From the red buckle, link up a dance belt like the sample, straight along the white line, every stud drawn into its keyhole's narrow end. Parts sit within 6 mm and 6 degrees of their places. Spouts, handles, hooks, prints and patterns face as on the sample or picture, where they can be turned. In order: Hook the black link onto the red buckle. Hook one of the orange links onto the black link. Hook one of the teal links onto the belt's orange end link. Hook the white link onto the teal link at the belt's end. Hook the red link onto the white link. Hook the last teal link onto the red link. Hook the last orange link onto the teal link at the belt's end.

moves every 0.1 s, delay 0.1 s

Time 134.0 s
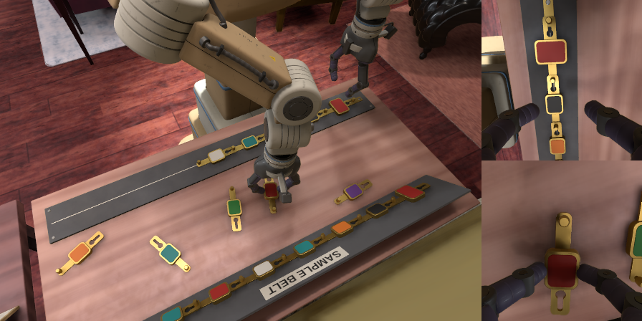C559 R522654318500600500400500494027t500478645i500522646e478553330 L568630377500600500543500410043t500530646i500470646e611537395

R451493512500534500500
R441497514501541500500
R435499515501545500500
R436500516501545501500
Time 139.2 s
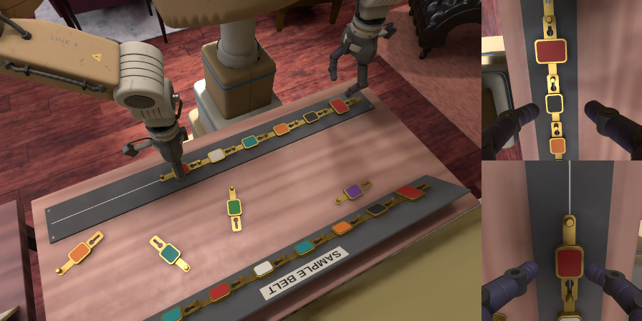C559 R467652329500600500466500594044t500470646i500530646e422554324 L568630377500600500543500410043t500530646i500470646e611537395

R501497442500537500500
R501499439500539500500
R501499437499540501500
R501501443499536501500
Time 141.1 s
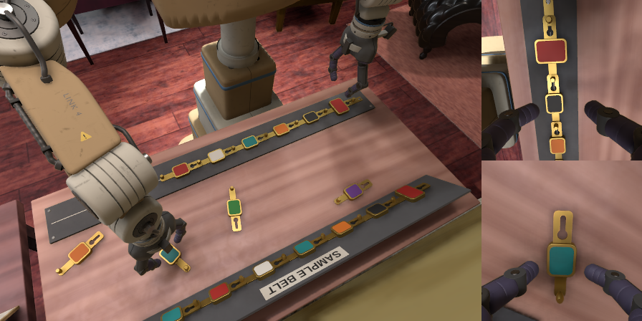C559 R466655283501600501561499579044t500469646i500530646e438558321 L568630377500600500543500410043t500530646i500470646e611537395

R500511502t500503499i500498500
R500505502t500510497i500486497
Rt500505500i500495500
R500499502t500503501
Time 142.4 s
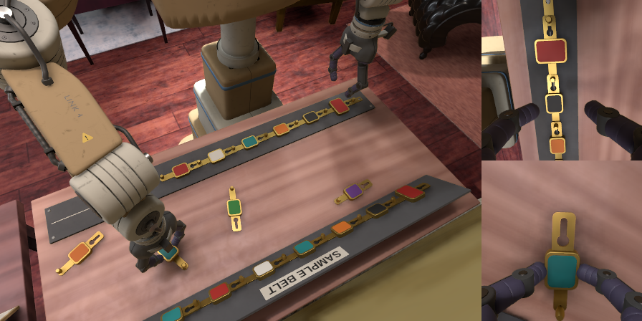C559 R466654284500600500565500576027t500478645i500522646e437558321 L568630377500600500543500410043t500530646i500470646e611537395

R490493526500538500500e476499502
R488497530500545500500
R487498533500549500500
R488498532501548500500
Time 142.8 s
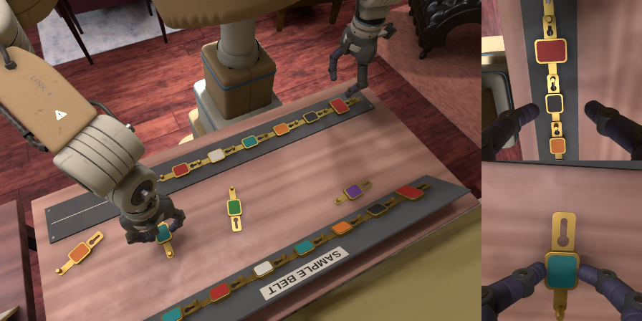C559 R462651293500600499593501536027t500478645i500522646e425557323 L567630377500600500543500410043t500530646i500470646e611537395

R488498532501549500500
R488498532501550500500e479503508
R487499533500550500500e481498507
R487499533500549500500e482498507
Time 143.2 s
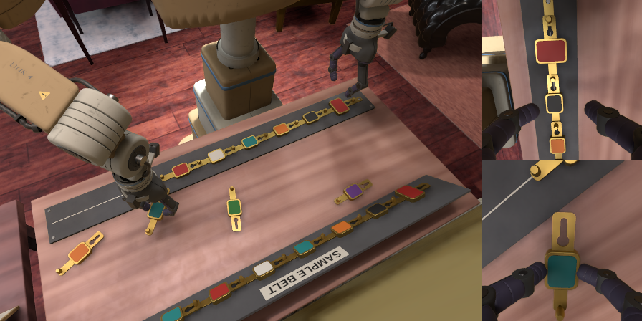C559 R458651306499600500595500469027t500478645i500522646e415560327 L568630377500600500543500410043t500530646i500470646e611537396

R489501529500544500500
R490503525501539500500
R494503518501528500500
R496502511500518500500
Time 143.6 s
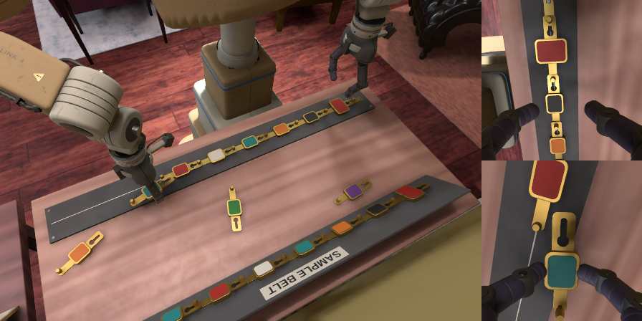C559 R453652318499600500558500418027t500478645i500522646e408560330 L567630377500600500543500410043t500530646i500470646e611537396

R499500506500508500500
hold
hold
hold
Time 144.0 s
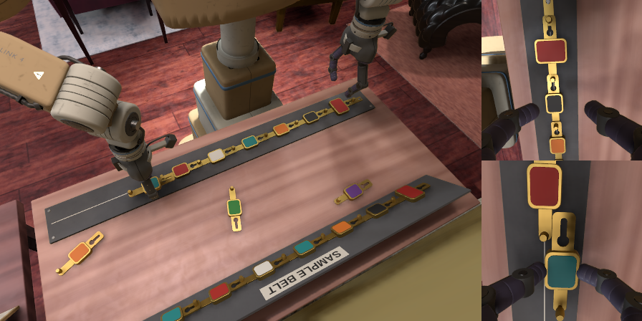C559 R452653321499600500543501410027t500478645i500522646e406561331 L568630377500600500543500410043t500530646i500470646e611537396

R498499505
R495499510
R494500512
R495501510
R497502507
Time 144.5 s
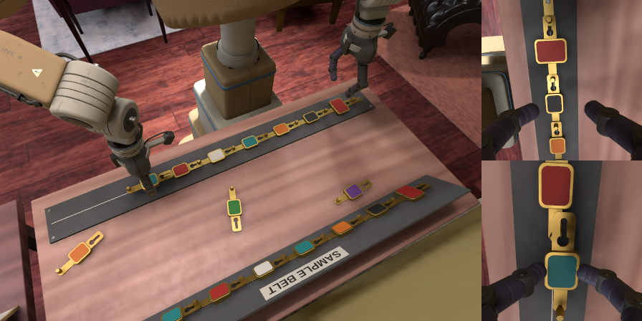C559 R451654323499600500543501410027t500478645i500522646e404561333 L567630377500600500543500410043t500530646i500470646e611537396

R498503504
R499505502
R500506501
R501506501
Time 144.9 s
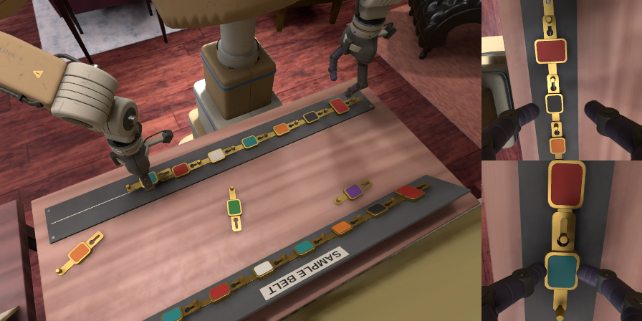C559 R450656325499600500543501410027t500478645i500522646e404562333 L568630377500600500543500410043t500530646i500470646e611537396

R501504501
R500502501
R498500501
R496499499
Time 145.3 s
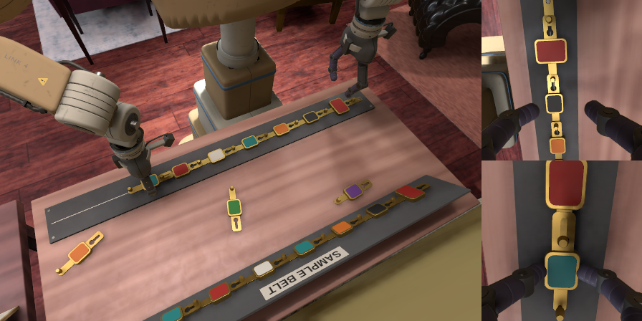C559 R450658325499600501543501410027t500478645i500522646e404563333 L568630377500600500543500410043t500530646i500470646e611537396

R494498498
R493498497
R492499497
R494499498
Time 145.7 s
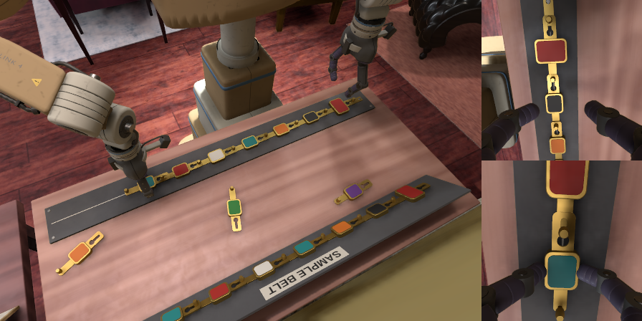C559 R447658324499600501543501410027t500478645i500522646e402563334 L567630377500600500543500410043t500530646i500470646e611537396

R495499498t500517494i500474489
Rt500506498i500491497
R499499501t500499500i500501500
Rt500497500i500503500
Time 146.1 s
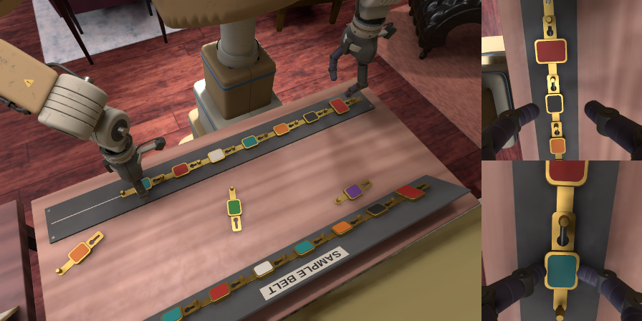C559 R445659323500600501544501410028t500477645i500522646e401562335 L568630377500600500543500410043t500530646i500470646e611537396

Rt500496500i500505500
R500499501t500494500i500507500
Ri500508501
R501498501t500497501i500508502
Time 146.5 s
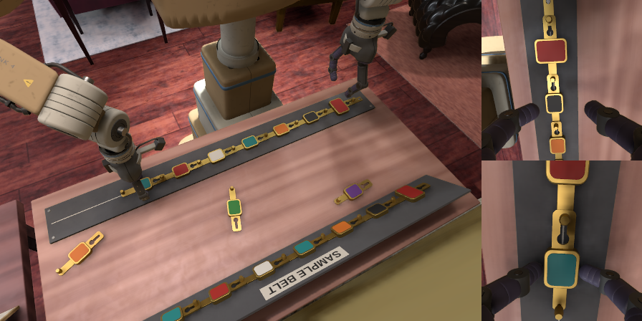C559 R445659323499600500543501410036t500473645i500525645e401562335 L567630377500600500543500410043t500530646i500470646e611537395

R500494501i500507502
R499490501
R498484499500499500500i500501500
R496480494500498500500i500497500
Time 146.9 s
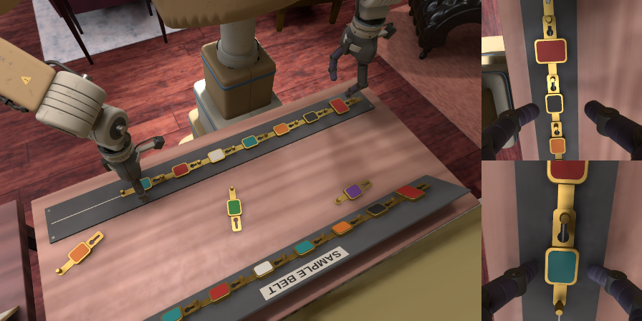C559 R445657323499600500543501410047t500470646i500533647e401561335 L567630377500600500543500410043t500530646i500470646e611537395

R489482484500495500500
R482488473500491501500
R475494462500488501500
R470497454500486500500e502493497
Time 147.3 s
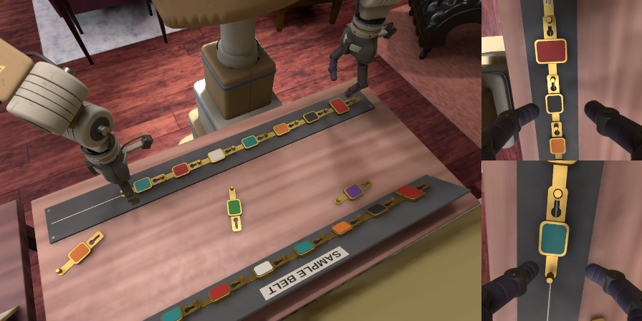C559 R440651316499600500550501413044t500470646i500530647e398558336 L568630377500600500543500410043t500530646i500470646e611537396

R468499450500484500500e507493494
R468499450499484500500
R471500456499485500500
R475502462499487501500
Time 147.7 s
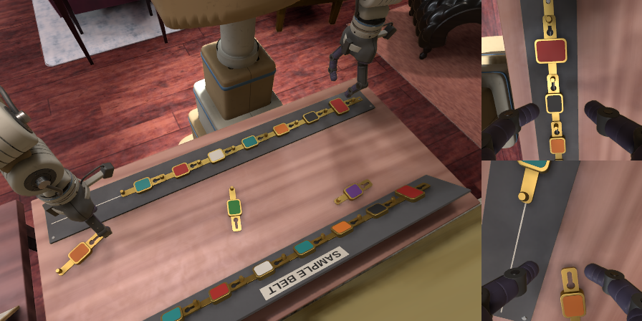C559 R427651296500600501567501426044t500470646i500530647e400556334 L567630377500600500543500410043t500530646i500470646e611537396

R481502472499491501500
R489501484499494501500
R495500494
R499499499
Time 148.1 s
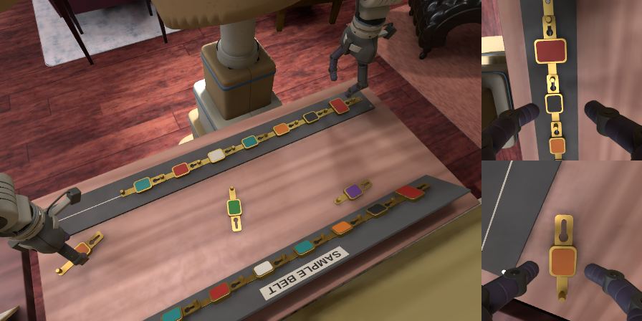C559 R418652284499600501577501436044t500470646i500530647e407557330 L568630377500600500543500410043t500530646i500470646e611537396

hold
hold
hold
hold
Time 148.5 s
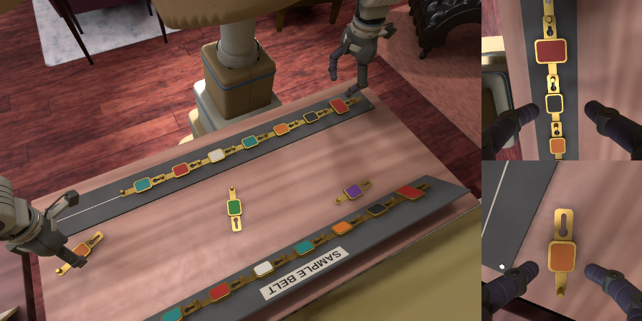C559 R418652283499600500577501436044t500470646i500530647e408557330 L568630377500600500543500410043t500530646i500470646e611537396

R500505502
R500511502
R501515502500500499500
R500514502t500506500i500493500
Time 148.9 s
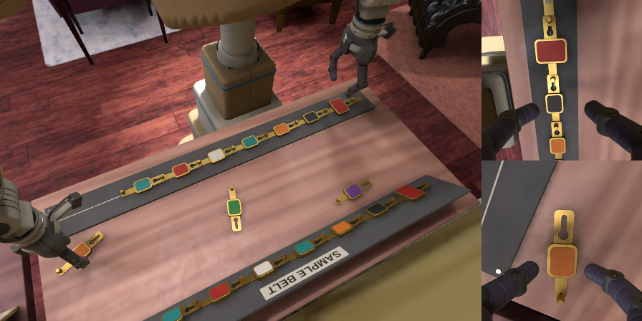C559 R418656283499600500577501436044t500470646i500530647e409559330 L567630377500600500543500410043t500530646i500470646e611537396

R500510502t500503499i500495499
R500506502t500511497i500484495
Rt500505500i500494500
Rt500500501i500500501
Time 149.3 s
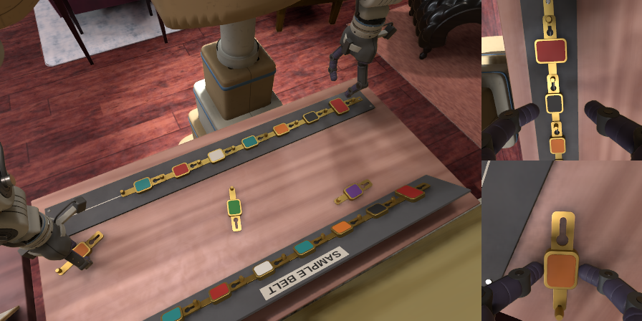C559 R417660283500600500577500436030t500476645i500522645e411562329 L567630377500600500543500410043t500530646i500470646e611537396

Rt500507498i500489497
Rt500516494i500477491
Rt500523490i500468484
R500494502
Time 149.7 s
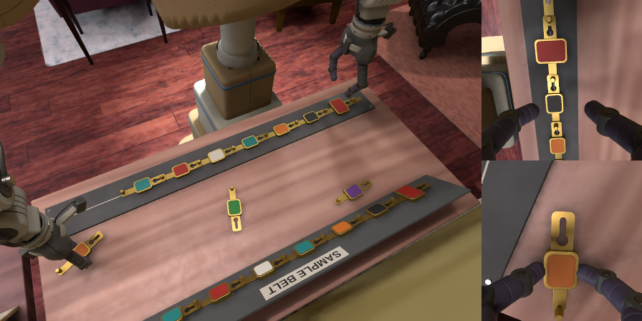C559 R418660283500600500577500436028t500477645i500521646e411562329 L567630377500600500543500410043t500530646i500470646e611537396

R500488503t500522491i500467485
R502480505500501500500
R503477509500503500500
R507480517500507500500
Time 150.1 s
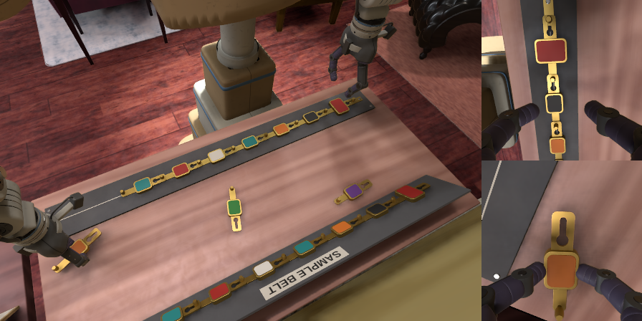C559 R418655284500600500576500436027t500477645i500521646e408559330 L567630377500600500543500410043t500530646i500470646e611537396

R512486527500512500500
R516493537500517500500
R518497544500520500500
R518501543500519500500
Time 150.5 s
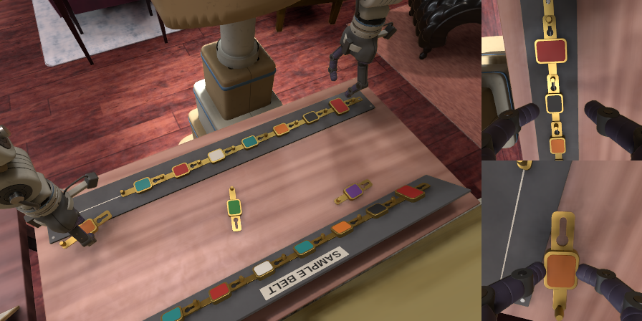C559 R423651295499600500563500422027t500477645i500521646e399556335 L567630377500600500543500410043t500530646i500470646e612537396

R517503538501517500500
R512503528501512499500
R507502517501507499500
R504500509500504500500
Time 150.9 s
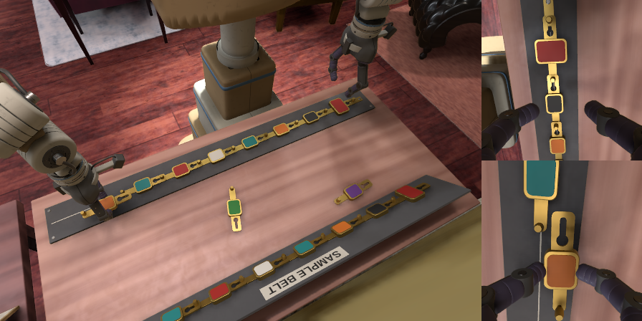C559 R429653309500600500545500411027t500477645i500521646e395557339 L568630377500600500543500410043t500530646i500470646e611537396

hold
hold
hold
hold
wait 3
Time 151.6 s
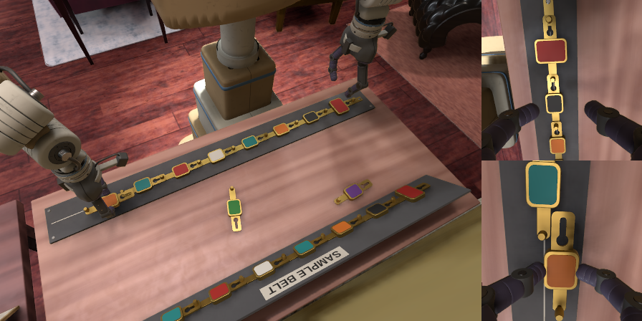C559 R430653310499600500543500410027t500477645i500521646e394557339 L567630377500600500543500410043t500530646i500470646e611537396

R498499505
R496499510500499500500
R495500512
R495501511
R496502507
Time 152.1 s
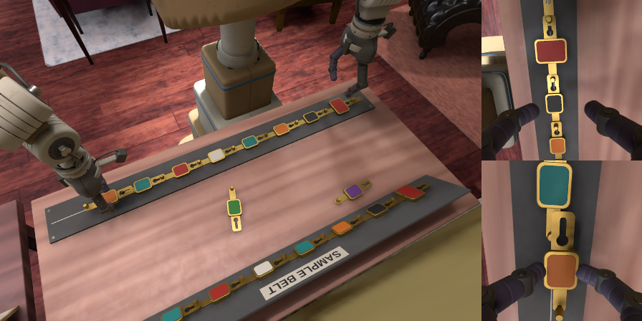C559 R429654313499600500544501410027t500477645i500521646e393557341 L567630377500600500543500410043t500530646i500470646e611537396

R498503504
R500505502
R501506502e505501496
R501506502
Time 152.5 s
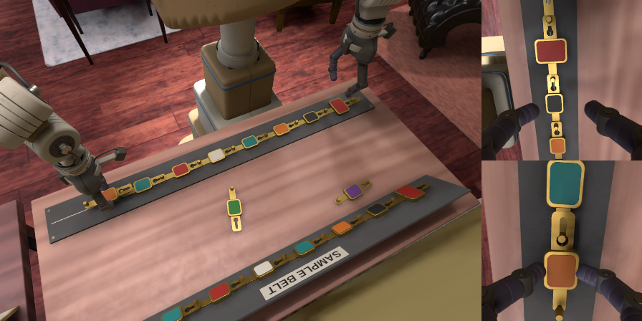C559 R428656314499600500544501410027t500477645i500521646e392558342 L567630377500600500543500410043t500530646i500470646e611537396

R500504501
R499502501
R498500500
R497498499
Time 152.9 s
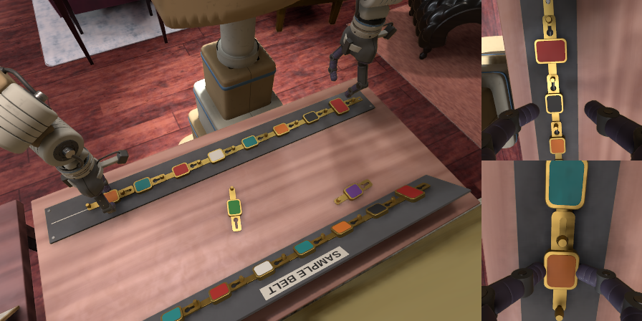C559 R428658314499600500544501410027t500477645i500521646e393558341 L568630377500600500543500410043t500530646i500470646e611537396

R494498498
R493498497
R492499497
R493499498
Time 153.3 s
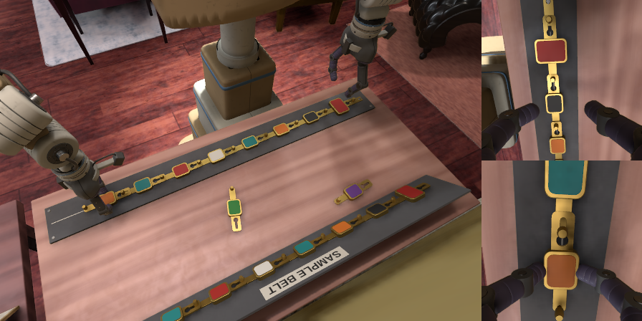C559 R425659313499600500544501410027t500477645i500521646e392558342 L567630377500600500543500410043t500530646i500470646e611537396

R495499499t500517494i500475490
Rt500506498i500491497
Rt500499500i500501500
Rt500497500i500503500
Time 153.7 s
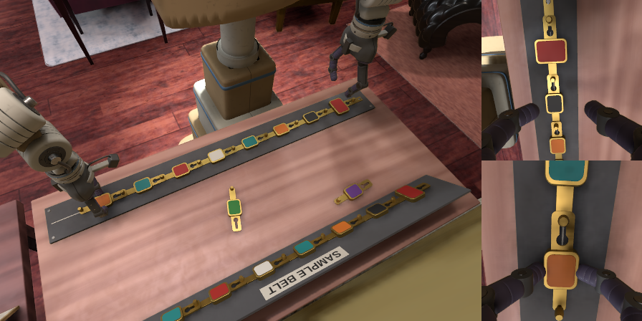C559 R423659312500600500544501410028t500477645i500521646e391557342 L568630377500600500543500410043t500530646i500470646e611537396

Rt500496500i500505500
Rt500494500i500507500
Ri500508501
R501497501t500498500i500508501
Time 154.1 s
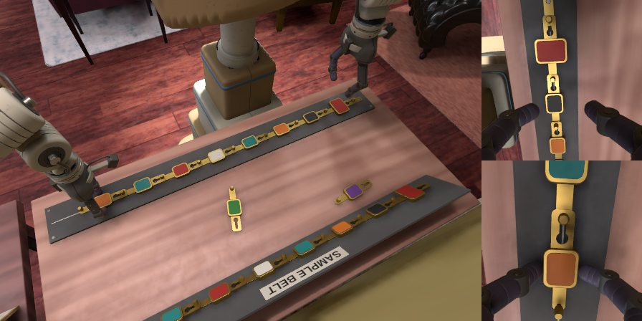C559 R423659312499600500544501410036t500472645i500525645e391557342 L567630377500600500543500410043t500530646i500470646e611537396

R501492501t500500501i500507502
R501484501i500504501
R500470500i500499500
R501457499
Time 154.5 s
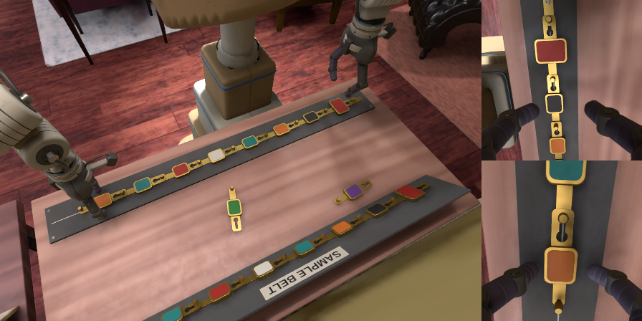C559 R423656312499600500544500410046t500470646i500533647e391556343 L567630377500600500543500410043t500530646i500470646e611537396

R503449496i500497500
R505450494i500498500
R506460491
R507471490e509488489
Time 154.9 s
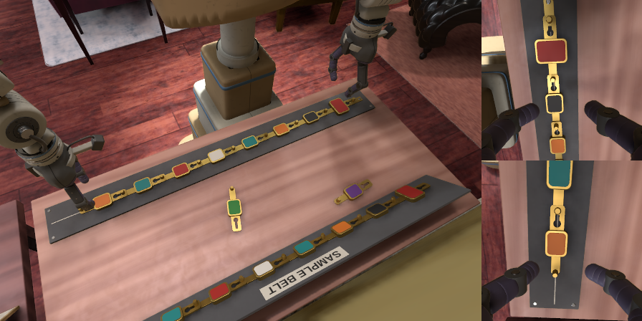C559 R424638310500600500544500410044t500470646i500530647e388551344 L568630377500600500543500410043t500530646i500470646e611537396

R506485493e509490490
R504493496e507494492
Re504497495
hold
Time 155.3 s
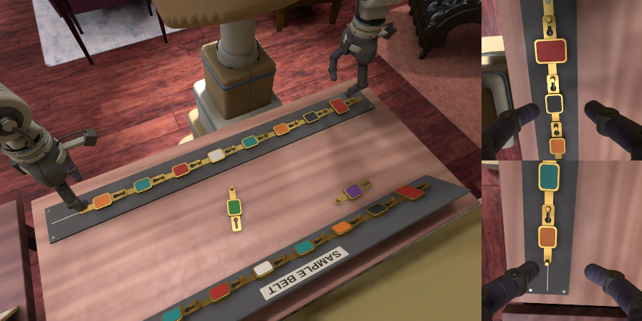C559 R426630306499600500544501410043t500470646i500530647e391547342 L568630377500600500543500410043t500530646i500470646e611537396

R500498501
hold
hold
hold
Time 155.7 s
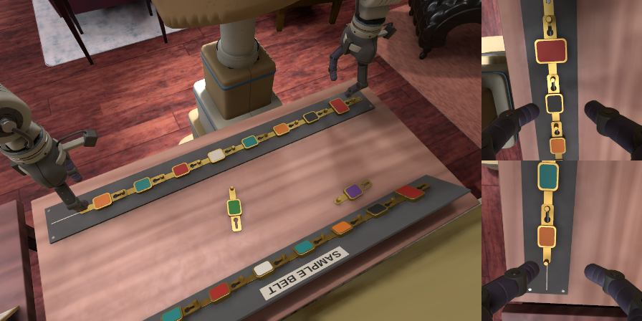C559 R426630306499600500544501410043t500470646i500530647e391546341 L567630377500600500543500410043t500530646i500470646e611537396

hold
hold
hold
hold
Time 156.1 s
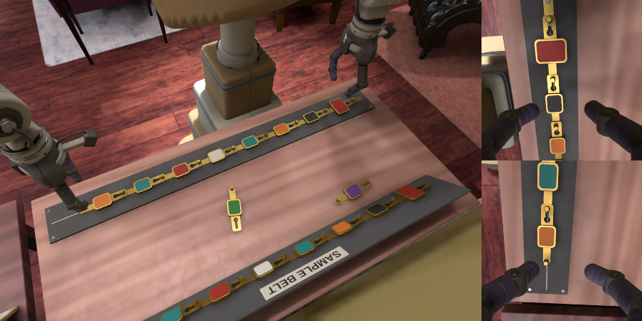C559 R426630306499600500544501410043t500470646i500530647e391546341 L568630377500600500543500410043t500530646i500470646e611537396

hold
hold
hold
hold
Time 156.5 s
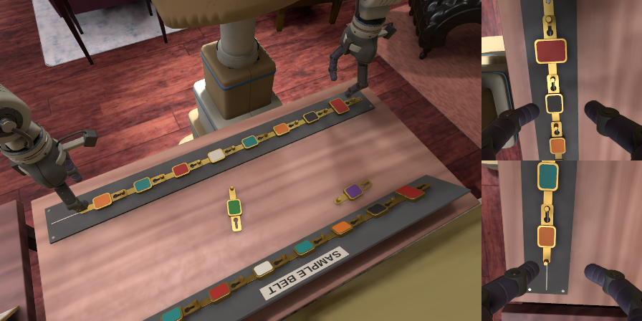C559 R426630306499600500544501410043t500470646i500530647e391546341 L568630377500600500543500410043t500530646i500470646e611537396

done
